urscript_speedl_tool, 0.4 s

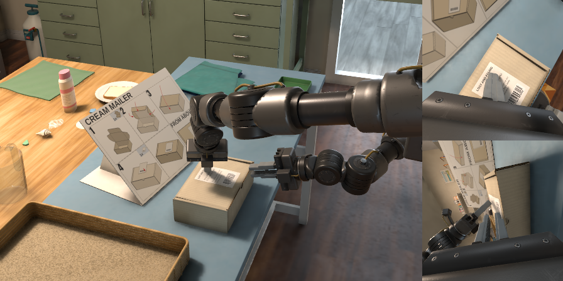R 110 869 1238, -91 26 33, 25 96 -9, 12. L -22 885 1279, 0 90 44, 100 0 0, 0. Base. Camera 982, -1 53 85, 100 1 0

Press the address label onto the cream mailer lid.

speedl(in_tool([0.127, -0.069, -0.071, 0.00, 0.00, 0.00]), a=5) # right
rq_move(139) # right
speedl(in_tool([-0.024, 0.063, -0.002, 0.00, 0.00, 0.00]), a=5) # left
rq_move(254) # left
set_base([0.000, 0.000, 0.000])
